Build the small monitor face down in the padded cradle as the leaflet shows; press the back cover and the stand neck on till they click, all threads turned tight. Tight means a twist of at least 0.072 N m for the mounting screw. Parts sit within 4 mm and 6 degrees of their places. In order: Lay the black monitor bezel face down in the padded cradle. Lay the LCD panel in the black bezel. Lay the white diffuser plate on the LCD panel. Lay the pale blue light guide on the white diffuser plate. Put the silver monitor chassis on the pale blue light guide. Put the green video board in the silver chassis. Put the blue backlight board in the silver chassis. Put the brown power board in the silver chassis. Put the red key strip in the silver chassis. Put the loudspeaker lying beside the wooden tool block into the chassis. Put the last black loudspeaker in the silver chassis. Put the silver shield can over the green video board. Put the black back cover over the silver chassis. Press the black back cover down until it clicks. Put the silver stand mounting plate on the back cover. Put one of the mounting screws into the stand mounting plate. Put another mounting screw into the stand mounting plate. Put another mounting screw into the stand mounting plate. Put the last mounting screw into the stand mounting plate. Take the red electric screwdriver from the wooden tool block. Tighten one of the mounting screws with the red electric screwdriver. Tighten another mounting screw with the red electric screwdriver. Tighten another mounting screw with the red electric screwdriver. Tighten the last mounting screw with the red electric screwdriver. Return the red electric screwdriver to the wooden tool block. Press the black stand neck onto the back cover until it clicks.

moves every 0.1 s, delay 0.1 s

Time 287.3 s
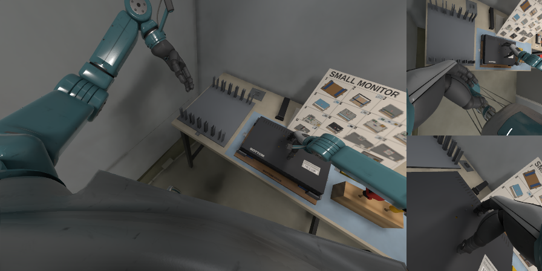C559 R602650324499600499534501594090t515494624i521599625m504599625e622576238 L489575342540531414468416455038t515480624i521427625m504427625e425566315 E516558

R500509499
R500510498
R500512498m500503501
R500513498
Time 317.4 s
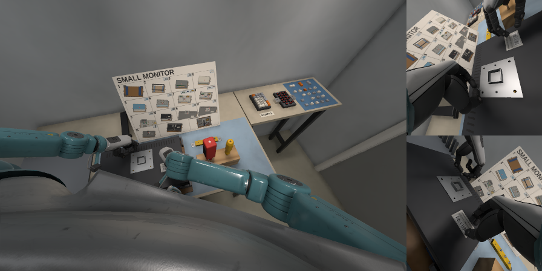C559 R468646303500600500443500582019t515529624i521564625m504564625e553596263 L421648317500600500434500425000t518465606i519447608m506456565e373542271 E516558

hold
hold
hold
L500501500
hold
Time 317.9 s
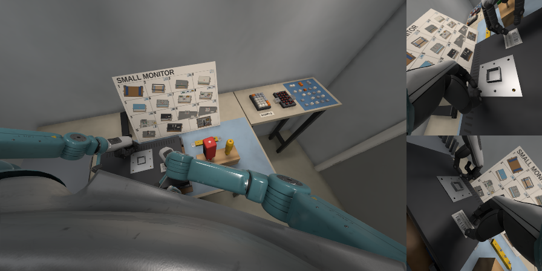C559 R468646303500600500443500582019t515529624i521564625m504564625e553596263 L421650317500600500434500425000t518466607i519447608m506455564e373543272 E516558

L500502500
L500502500
L500502500
L500503500
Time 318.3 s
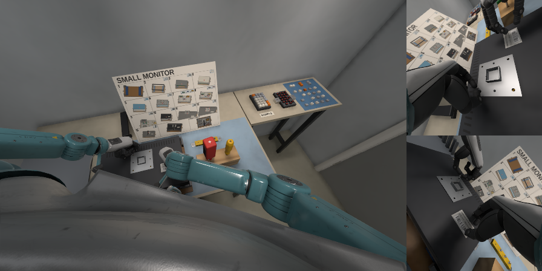C559 R468646303500600500443500582019t515529624i521564625m504564625e553596263 L421650317500600500434500425000t518466607i519447608m506455564e373544272 E516558

L500503500
L500503500
L500502500
hold
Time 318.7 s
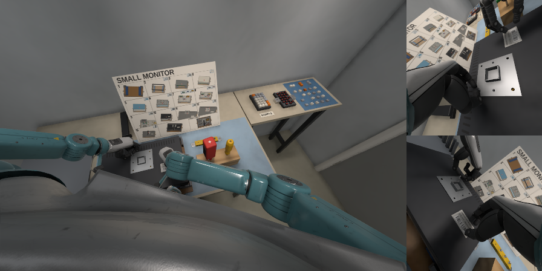C559 R468646303500600500443500582019t515529624i521564625m504564625e553596263 L421651317500600500434500425000t518466607i519447608m506455564e373544272 E516558

hold
L500500500
L500499500
L500498500501499500500
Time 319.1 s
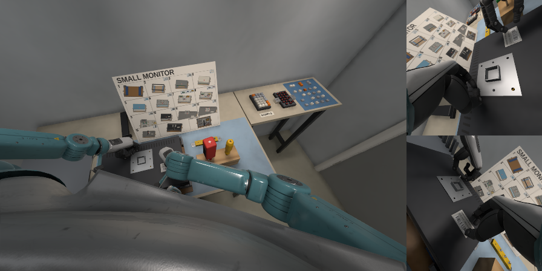C559 R468646303500600500443500582019t515529624i521564625m504564625e553596263 L421651317500600500434500425000t518466607i519447608m506455564e373544272 E516558

L500497500
L499498501500500500500
hold
L498500502
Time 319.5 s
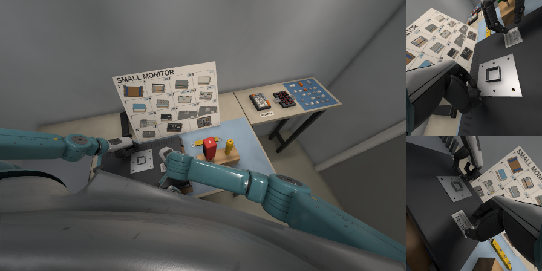C559 R468646303500600500443500582019t515529624i521564625m504564625e553596263 L421651317500600500434500425000t518466607i519447608m506455564e373544272 E516558

L499501502
L499502501
L500503500
L500503500
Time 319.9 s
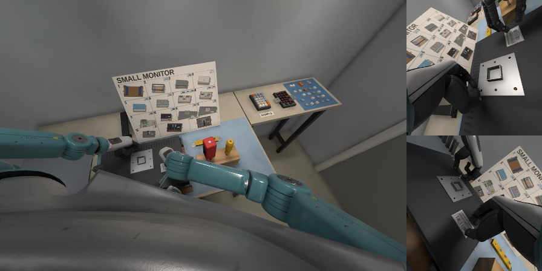C559 R468646303500600500443500582019t515529624i521564625m504564625e553596263 L420651317500600500434500425000t518466607i519447608m506455564e373544272 E516558

L500503500
hold
hold
hold
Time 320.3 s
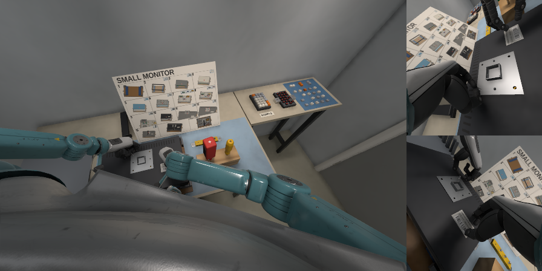C559 R468646303500600500443500582019t515529624i521564625m504564625e553596263 L420652317500600500434500425000t518466607i519447608m506455564e374545273 E516558

Lt500498499i500502499
Lt499500500i500500501
Lt500501500i500499500
Lt500502500i500498500
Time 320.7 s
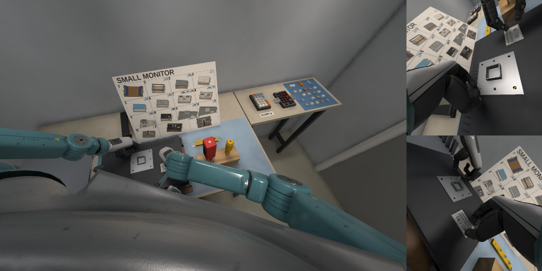C559 R468646303500600500443500582019t515529624i521564625m504564625e553596263 L420652317500600500434500425000t518466607i519447608m506455564e374545273 E516558

Lt500504500i499494499m500500502
Lt500504500i499492500m500501505
Lt500501500i499493500m500501507
Lt500499500m500501504
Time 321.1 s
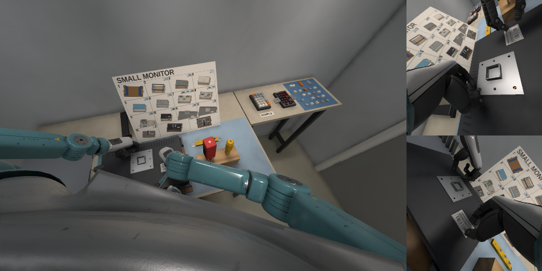C559 R468646303500600500443500582019t515529624i521564625m504564625e553596263 L420652317500600500434500425005t518469607i519442608m506456566e374545273 E516558

Lt500498500m500500502
Lm500500502
hold
Lm500500502
Lm500500502
L501495500t499503500i499497500m500500502
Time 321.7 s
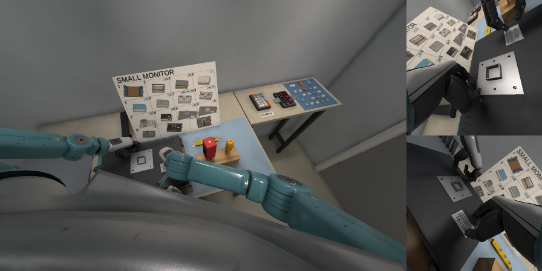C559 R468646303500600500443500582019t515529624i521564625m504564625e553596263 L420652317500600500434500425006t518468607i518438608m506457572e374545273 E516558

L502486501500501500500
L505480501500503500500t500502500
L511482502500506500500
L515487502500508500500
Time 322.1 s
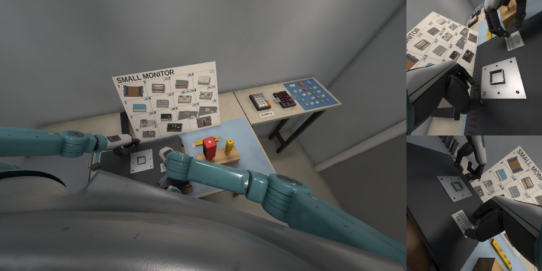C559 R468646303500600500443500582019t515529624i521564625m504564625e553596263 L422646318500600501432501427009t517470607i517435608m506457574e373542271 E516558

L517490503499508500500
L517490504499508500500
L518490503500509500500
L521491503500510500500
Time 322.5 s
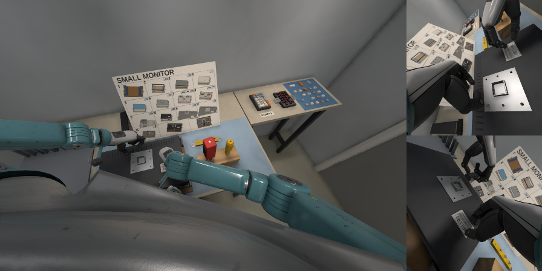C559 R468646303500600500443500582019t515529624i521564625m504564625e553596263 L429642319500600500424500435009t518470607i517435608m506457574e373541272 E516558

L539494503500517500500
L560498503500524500500
L570500504500528500500
L571500505500528500500e528549530
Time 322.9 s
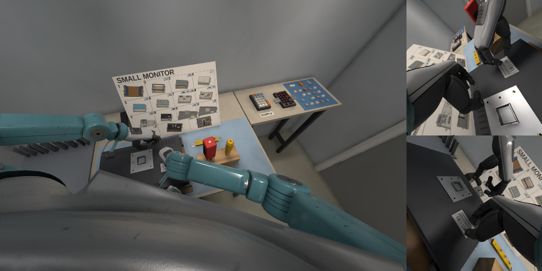C559 R468646303500600500443500582019t515529624i521564625m504564625e553596263 L448640320500600500409500458009t518470607i517435608m506457574e376549276 E516558

L571499505500528500500
L570500506500528500500
L565500515500528500500
L558501525500527500500
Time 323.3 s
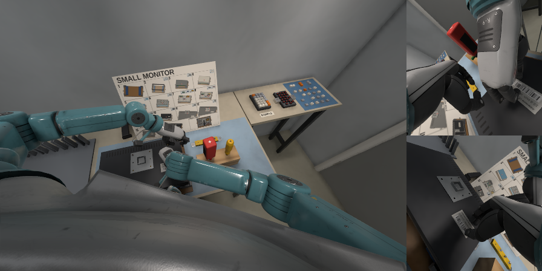C559 R468646303500600500443500582019t515529624i521564625m504564625e553596263 L477640323500600500400500498009t518470607i517435608m506457574e391569291 E516558

L549504537500527500500
L540511542501526500500
L532527533501523500500
L526542519501520500500
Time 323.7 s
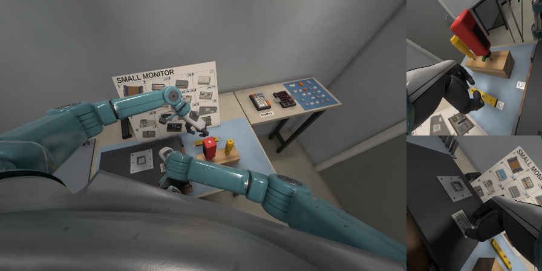C559 R468646303500600500443500582019t515529624i521564625m504564625e553596263 L497643338500600500407500536009t518470607i517435608m506457574e418578306 E516558

L516540508501513500500
L507528503501506500500
L500515501
L499506500
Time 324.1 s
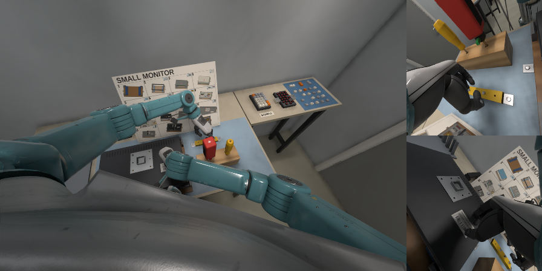C559 R468646303500600500443500582019t515529624i521564625m504564625e553596263 L503657341501600499414501551009t518470607i517435608m506457574e440582309 E516558

hold
hold
hold
hold
L500505500
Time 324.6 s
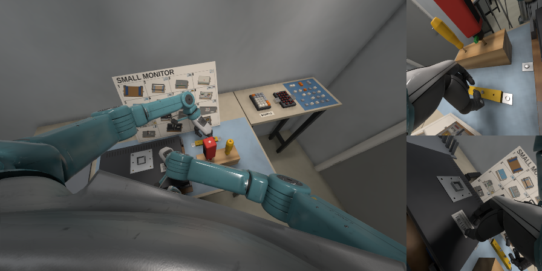C559 R468646303500600500443500582019t515529624i521564625m504564625e553596263 L503658342500600500414500550009t518470607i517435608m506457574e440583308 E516558

L502510501
L503514501
L503515500
L501513500
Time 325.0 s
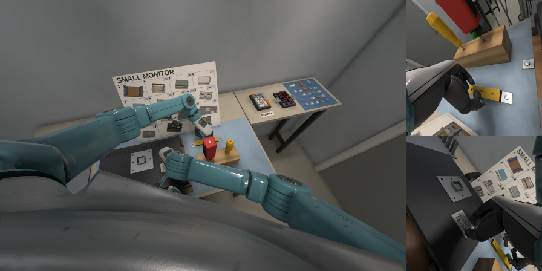C559 R468646303500600500443500582019t515529624i521564625m504564625e553596263 L503661342500600500414500550009t518470607i517435608m506457574e444584308 E516558

L500509500
hold
hold
L500500501
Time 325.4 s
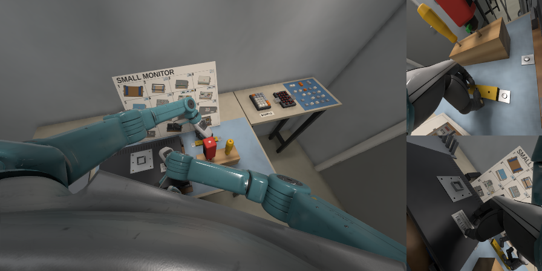C559 R468646303500600500443500582019t515529624i521564625m504564625e553596263 L504665342500600500414500551009t518470607i517435608m506457574e447585307 E516558

Lt500495500i501506500
hold
hold
Li501506500
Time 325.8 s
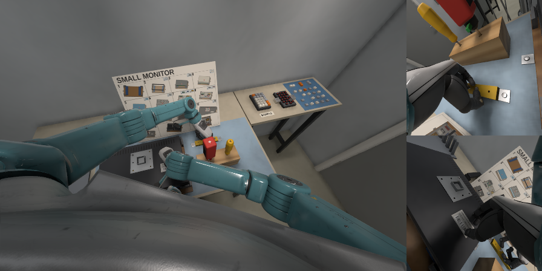C559 R468646303500600500443500582019t515529624i521564625m504564625e553596263 L504665342500600500414500550004t518467607i518439608m506457574e448585307 E516558

Li501506500
Lt500499500
Lt500498500i500505499
Lt500497499
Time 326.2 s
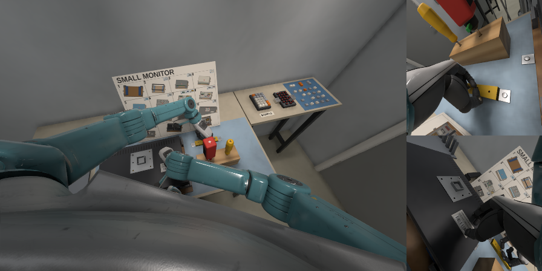C559 R468646303500600500443500582019t515529624i521564625m504564625e553596263 L504665342500600500414500550000t518465607i519445608m506457574e448585307 E516558

Lt500500499i500502499
Lt501497497i501503497m500500497
Li501504497
Lt501496498i501504498m500500497
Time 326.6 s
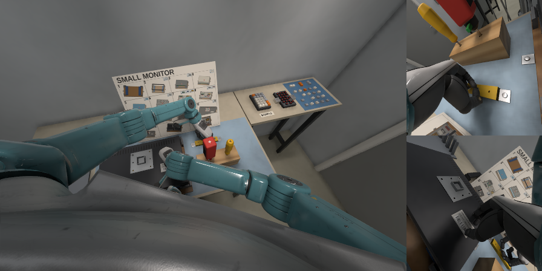C559 R468646303500600500443500582019t515529624i521564625m504564625e553596263 L504665342500600500414500550000t518465607i519447608m506457574e448585307 E516558

Lt500496498m500500497
Lm500500497
Lm500500497
L500499500
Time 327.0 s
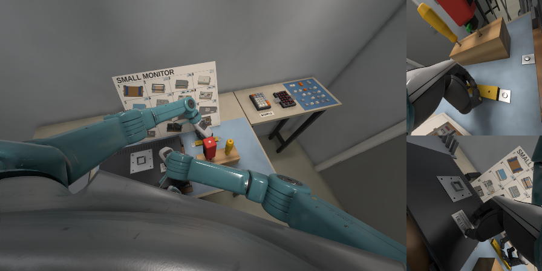C559 R468646303500600500443500582019t515529624i521564625m504564625e553596263 L504665342500600500414500550000t518465606i519447608m506457569e448585307 E516558

L500496500m500500497
L500489500
L499480500
L495468499500496500500m500499498e467489506
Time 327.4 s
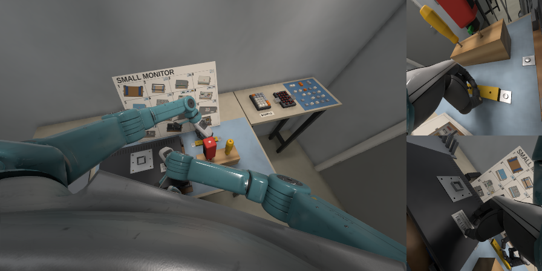C559 R468646303500600500443500582019t515529624i521564625m504564625e553596263 L504663342500600500414500550000t518465606i519447608m506456566e446584307 E516558

L489456497500490500500
L481451494500485500500
L469458490499481500500
L456469486499477500500
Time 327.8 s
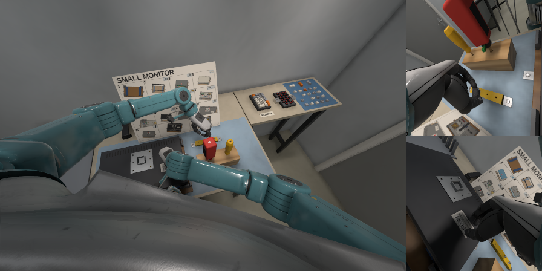C559 R468647303500600500443500582019t515529624i521564625m504564625e553596263 L500647341500600501408499539000t518465606i519447608m506456564e427579309 E516558

L444484482499474499500
L436495479499473499500
L433500478499472500500
L433501479500472500500
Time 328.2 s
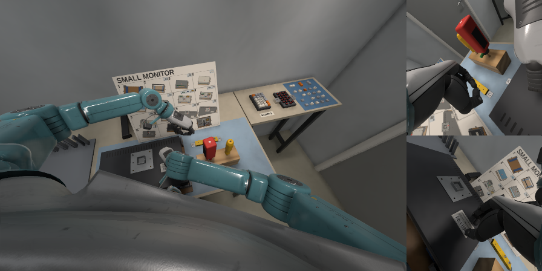C559 R468647303500600500443500582019t515529624i521564625m504564625e553596263 L478638334500600500400500504000t518465606i519447608m506455564e398572297 E516558

L434501479500472500500
L437506480500473500500
L447519484500475500500
L461529488500480500500
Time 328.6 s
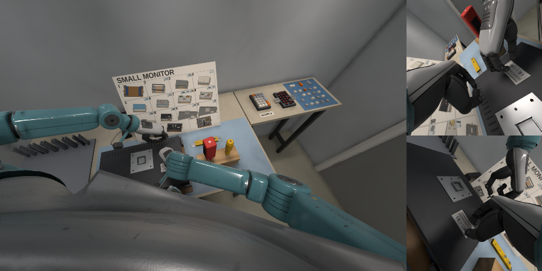C559 R468647303500600500443500582019t515529624i521564625m504564625e553596263 L450639325500600501407500464000t518465606i519447608m506456564e378555280 E516558

L479527493499489500500
L493517498
L499508500
hold
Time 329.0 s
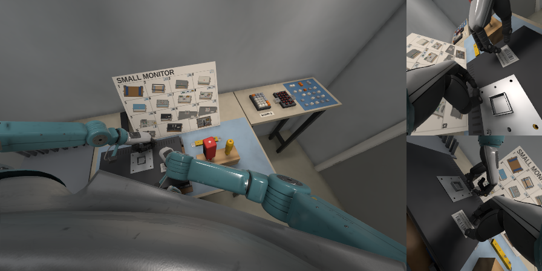C559 R468647303500600500443500582019t515529624i521564625m504564625e553596263 L439649321500600500415500447000t518465606i519447608m506456564e376554276 E516558

hold
L500501500
L500502501
L500503501
